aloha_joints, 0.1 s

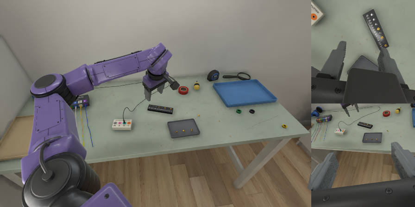R joints 142 74 66 135 125 43 -28, 388 -69 371, 28 86 -43, 94 -33 -5, 94. L joints 95 78 94 105 37 120 -111, 490 446 167, 12 22 -97, 99 -10 10, 59. Torso joints 698. Camera 109 58 619, 52 51 -69, 70 -71 0
[1.653, 1.366, 1.632, 1.835, 0.652, 2.096, -1.937, 0.63, 2.482, 1.299, 1.160, 2.350, 2.187, 0.752, -0.485, 1.00, 0.698]

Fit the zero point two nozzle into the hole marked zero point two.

[1.586, 1.225, 1.596, 1.724, 0.596, 1.977, -2.164, 0.60, 2.481, 1.298, 1.161, 2.349, 2.189, 0.753, -0.488, 1.00, 0.698]
